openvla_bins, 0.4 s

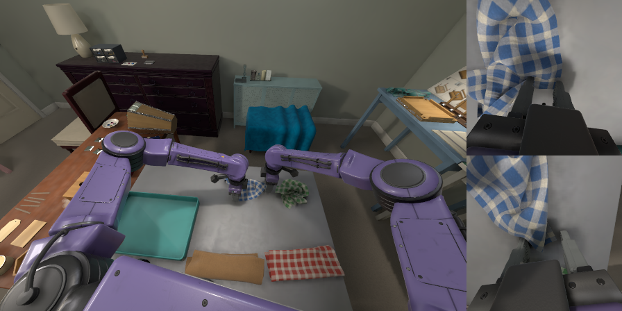R 167 139 748, 0 66 75, 11 -74 66, 53. L 13 176 713, 0 66 75, -15 74 -65, 34. Base. Camera 670, 0 -66 -75

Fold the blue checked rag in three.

128 130 129 128 128 128 145 128 129 130 128 128 128 85 128 128 128
